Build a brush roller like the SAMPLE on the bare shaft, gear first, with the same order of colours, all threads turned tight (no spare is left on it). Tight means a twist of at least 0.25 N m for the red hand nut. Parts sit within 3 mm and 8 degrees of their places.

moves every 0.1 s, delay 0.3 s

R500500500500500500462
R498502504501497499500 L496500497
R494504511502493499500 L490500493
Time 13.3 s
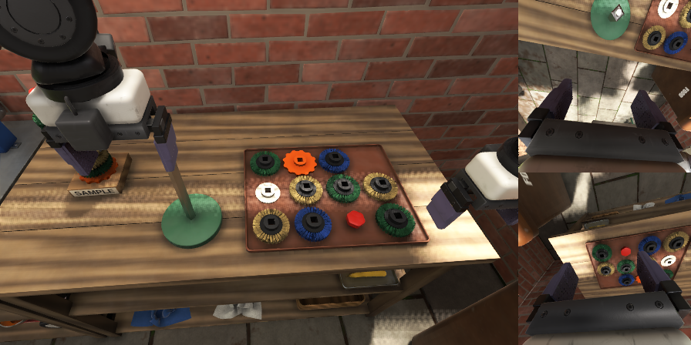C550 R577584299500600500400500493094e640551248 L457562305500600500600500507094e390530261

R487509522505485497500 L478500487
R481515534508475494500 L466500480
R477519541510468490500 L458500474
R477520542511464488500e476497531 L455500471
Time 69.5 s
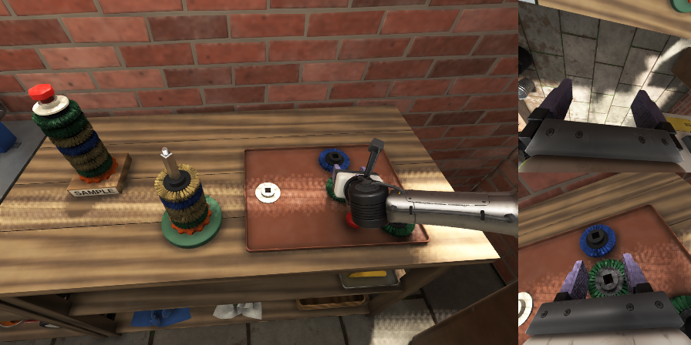C550 R557629358510550586599500489055e614568280 L397561265500600500600500507094e352553209

R499506501
R499513501e496506503
R499516501e495508504
R500514500500500500460e496508503
R500510500501500500460e499505501
R500507499500500500460
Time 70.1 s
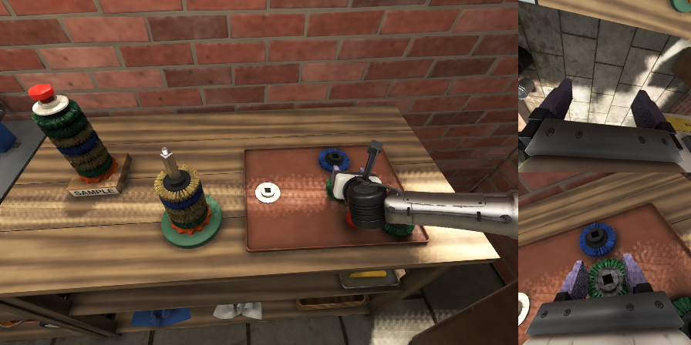C550 R557632358510550586599500489055e613570281 L397561266500600500600500507094e352553209

R500502500500500500460
R501500500500500500460
hold
R500500500
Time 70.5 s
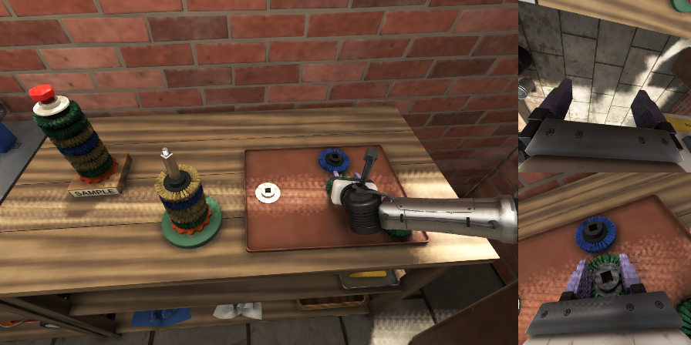C550 R557636358510550586599500489037e613571282 L397562265500600500600500507094e352553209

hold
hold
R499492500
R497482499
R492468498
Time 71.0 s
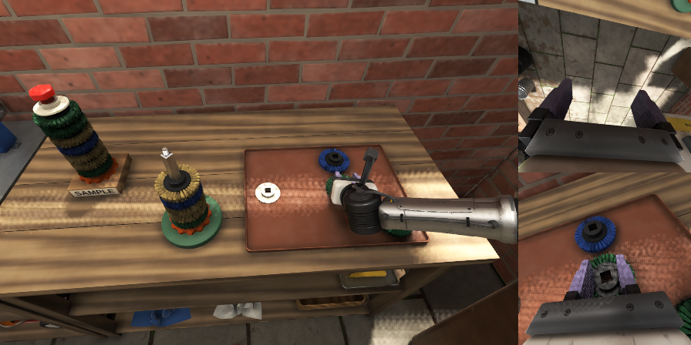C550 R557636358510550586599500489036e613571282 L397562266500600500600500507094e351553209

R485459497500499500500
R476454495500496500500
R470455494500493500500e493471501
R465457493500491500500
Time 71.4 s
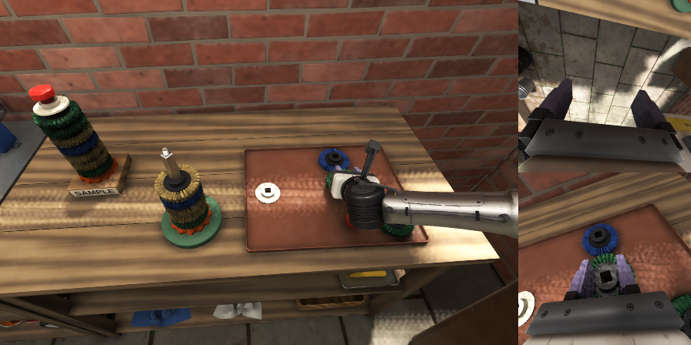C550 R553624357509550586599500489036e613565281 L397562265500600500600500507094e352553209

R461459492500489500500
R458462491500487500500
R457463491500486500500
R456465490500485500500
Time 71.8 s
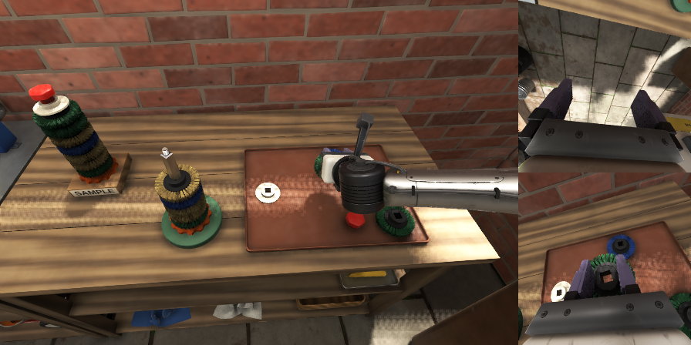C550 R539606354498550587600500502036e609554282 L397562266500600500600500507094e352553209

R455467489500484500500
R453469489500484500500e481479503
R452470489500484500500e479478503
R452471489500484500500e477479503
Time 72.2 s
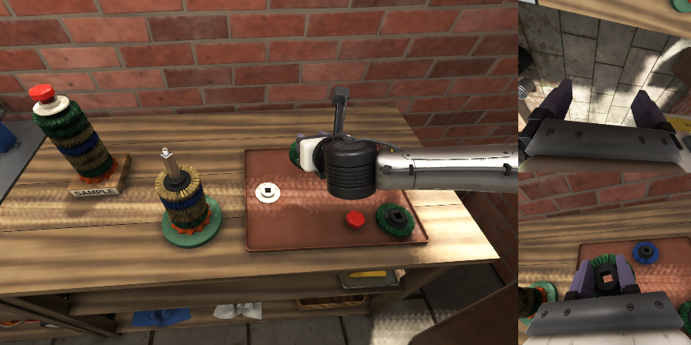C550 R521591350480550584597500523036e604545283 L397562266500600500600500507094e352553209

R451473488500484500500e476481503
R450476488500485500500e474484504
R449477487500485501500e472483503
R449478487500486501500e469484503
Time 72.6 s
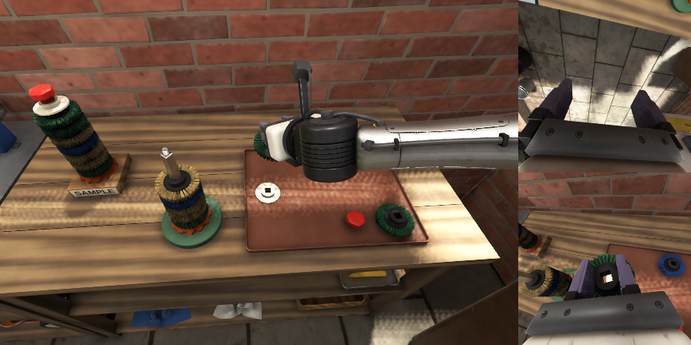C550 R501579345462550577589500545036e594536284 L397562266500600500600500507094e352553209

R449481487500487500500
R447486486500488500500
R447490486500490500500
R451497487500493500500
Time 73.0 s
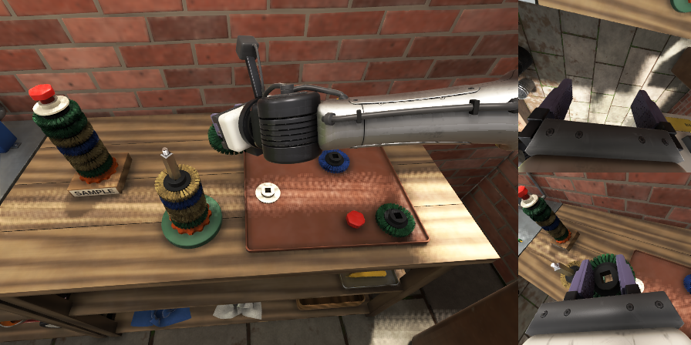C550 R479570339447550568579500562036e581530285 L397562266500600500600500507094e352553209

R457502489
R469507492
R482508496
R493505499
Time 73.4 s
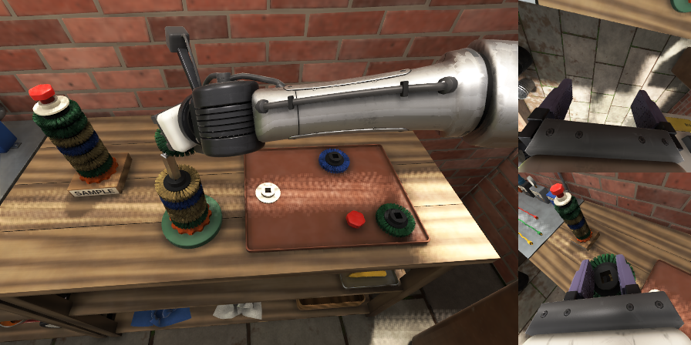C550 R459569334440550562572500570036e565529287 L397562266500600500600500507094e352553209

hold
R501500500500499500500
hold
hold
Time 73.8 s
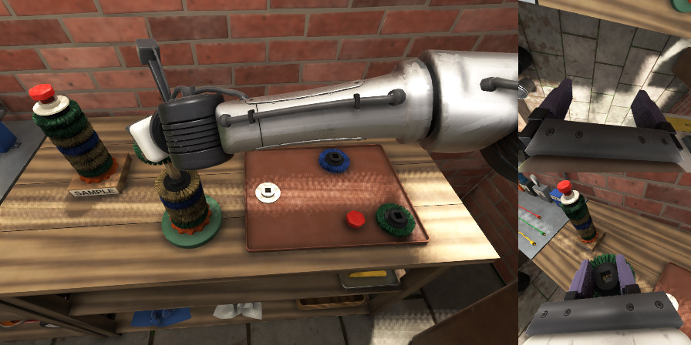C550 R454571333440550562572500570036e560530288 L397562266500600500600500507094e352553209

R500504500
R500507500
R500509500
R500510500
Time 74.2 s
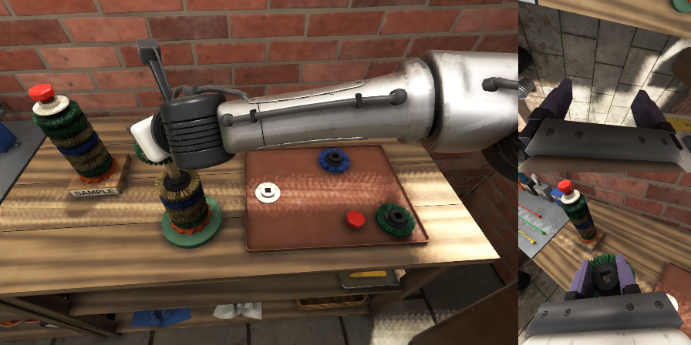C550 R454571333439550561571500570036e560531288 L397562265500600500600500507094e352553209

R500510500
R500510500
R500512500
R500515500
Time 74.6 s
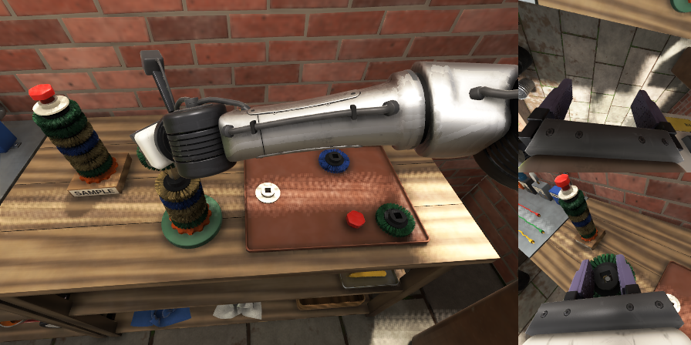C550 R454575333439550561571500570036e560533290 L397562265500600500600500507094e352553209

R500522500
R500527500
R500526500
R500520500
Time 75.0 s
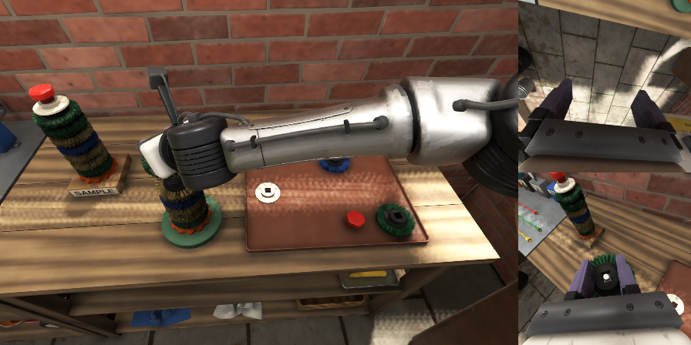C550 R454582333439550562571500570036e560538292 L397562265500600500600500507094e352553209

R500514500
R500508500500501500513
R500503500
R500501500
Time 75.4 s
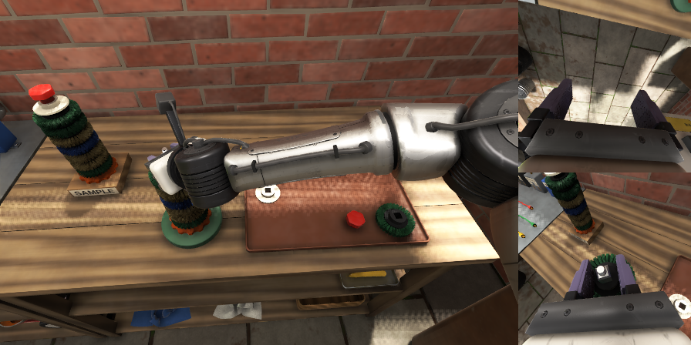C550 R454591333439550561571500570036e560544294 L397562266500600500600500507094e352553209

hold
hold
hold
hold
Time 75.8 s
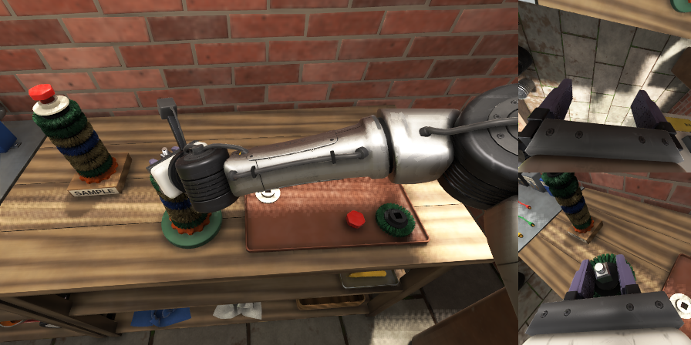C550 R454592333440550562572500570045e560545294 L397562266500600500600500507094e352553209

hold
R506498494500500500506
R513496487
R527495480
R540496476
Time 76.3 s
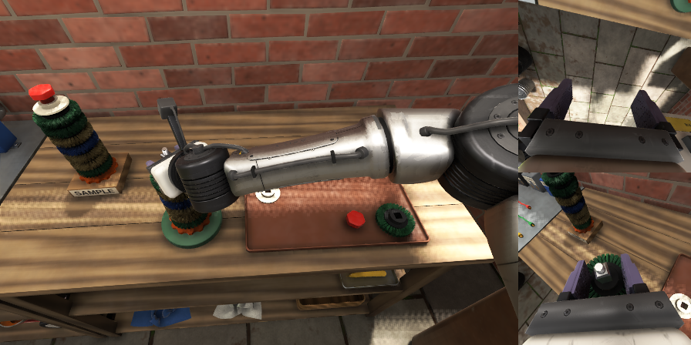C550 R455591332440550562572500570055e560545294 L396562266500600500600500507094e352553209

R551500479500503500500
R555505485500506500500
R557509491500509500500
R557511495500511500500
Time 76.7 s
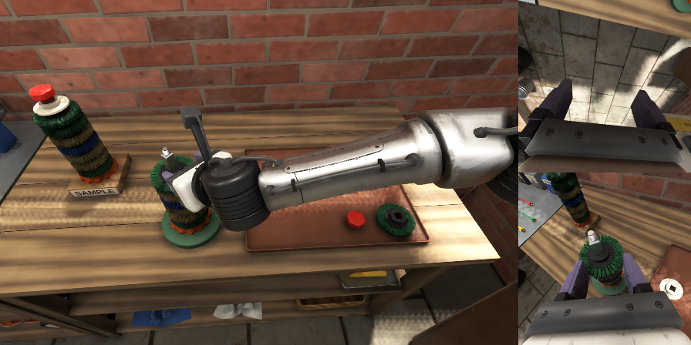C550 R470590323441550563573500569055e576543292 L397562265500600500600500507094e352553209

R558514499500513500500
R558516501500514500500
R558517503500514500500e539511484
R557518505500514500500
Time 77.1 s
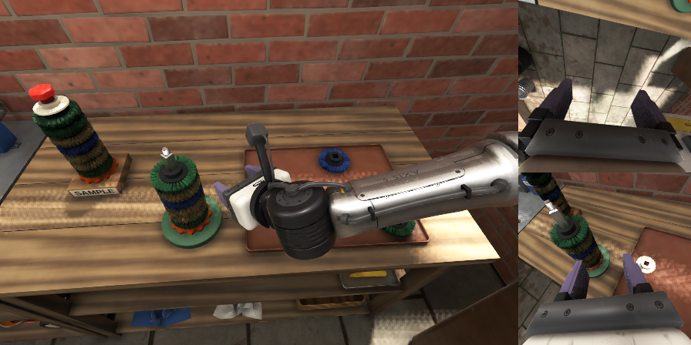C550 R494594321450550571582500557055e595547288 L397562265500600500600500507094e352553209

R557519507500515500500
R557520507499516499500
R556519507500515499500
R556520508500515500500
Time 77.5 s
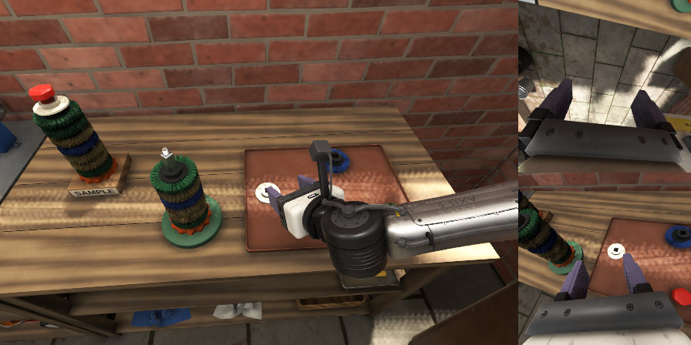C550 R518601323466549580592501539055e611553280 L397562266500600500600500507094e352553209

R556521509500515500500
R555522509500514500500e526513477
R554522509500513500500
R554522510500512500500
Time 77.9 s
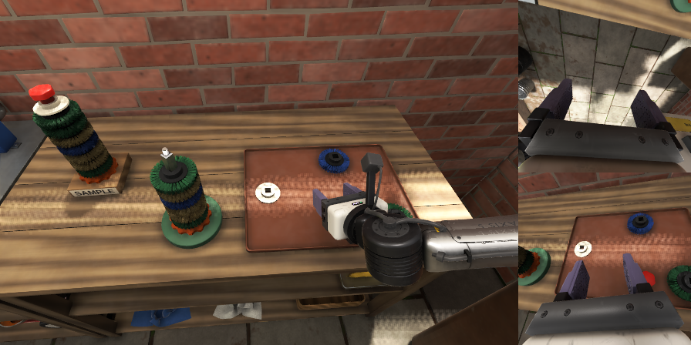C550 R541610326484550585598500518055e624560271 L397562265500600500600500507094e352553209

R554523509500511500500
R553523509500510500500
R549523508500507500500
R544521507
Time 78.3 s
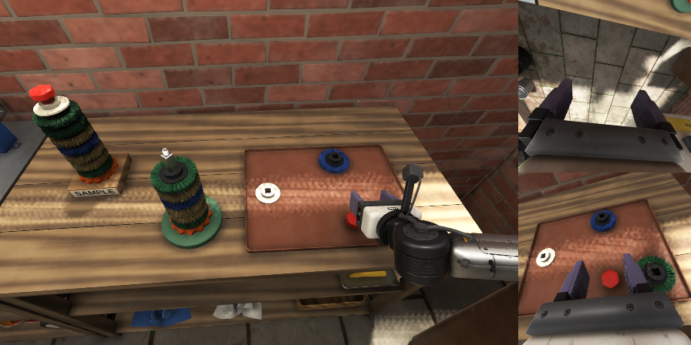C550 R564619330499550587600500501055e634566261 L397562265500600500600500507094e352553209

R532516504e514511479
R520509502500501500500e508508487
R509504501e503504495
Re501500499
